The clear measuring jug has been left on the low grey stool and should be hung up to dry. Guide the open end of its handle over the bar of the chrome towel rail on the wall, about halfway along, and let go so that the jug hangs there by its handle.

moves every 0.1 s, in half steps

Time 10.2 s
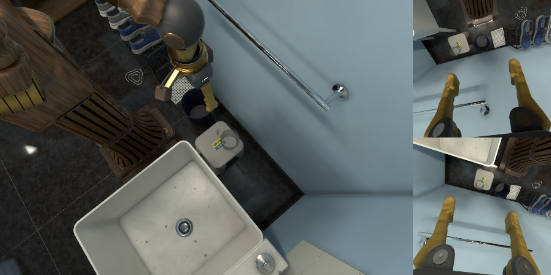C575 R483624308500600501438499578100e415530319 L431630399500600500438500578100e362553426

R496500499 L494500499
R496512501498494500500
R494536509496484501494
R492566519491474502500
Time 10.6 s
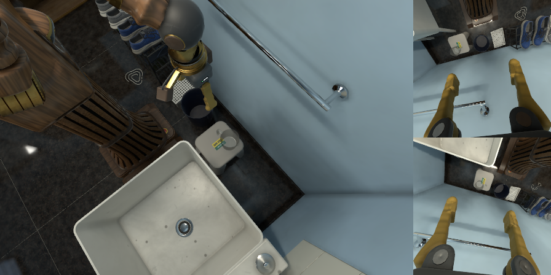C575 R482627309499600499434500575094e415531319 L431630399500600500438500578100e362553426

R492590527489464502495
R491608533487456501500
R490618537485452503496 L497498497
R488624538483448502500
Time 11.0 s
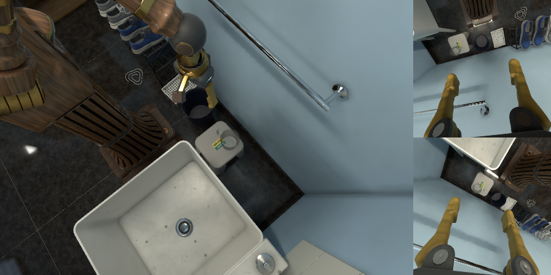C575 R482642314499600493420503560085e422536323 L431630399500600500438500578100e362553426

R488628538483448502495e570592575
R489630539484448500500e565600578
R489630539485448501496e558606580
R489628539486446497500
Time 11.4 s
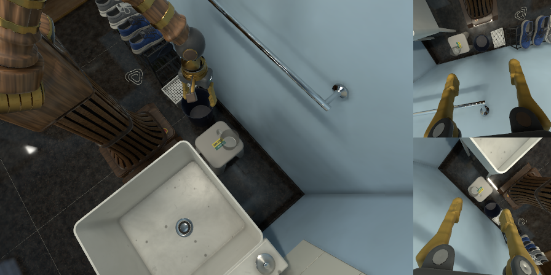C575 R480666322501598481405507530076e431548333 L431630399500600500438500578100e361553426

R489628541485446495496
R491628541485446493500
R491630539485448493495
R496630536487448493500
